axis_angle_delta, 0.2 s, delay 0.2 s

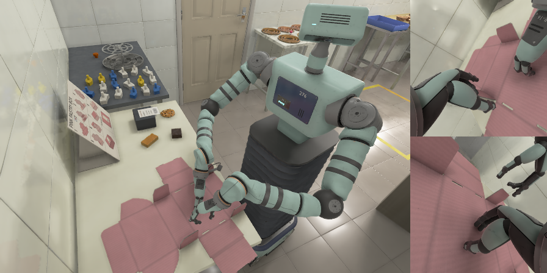R 516 -8 16, 8 -5 -100, 65 76 1, 36, tips 14 13 105, 17 62 106, 4 61 105. L 569 110 101, 4 8 -100, -91 42 0, 45, tips 20 -16 107, 19 -90 104, 3 -58 101. Base. Camera 830 433 871, -44 -60 -67, -83 56 5

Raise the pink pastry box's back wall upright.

right position: -0.1 -0.3 -1.4; rotation: -0.87 0.11 0.48 1.1; gripper: 3.1; thumb: -0.5 0.7 -0.1; index: 0.2 0.4 0.0; middle: 0.0 0.0 0.0
left position: 0.2 0.0 -0.1; rotation: -0.06 1.00 0.05 0.1; gripper: 8.1; thumb: -0.7 2.7 -0.4; index: -0.1 0.0 0.0; middle: 0.0 -3.1 0.4
base: 0.0 0.0 0.0
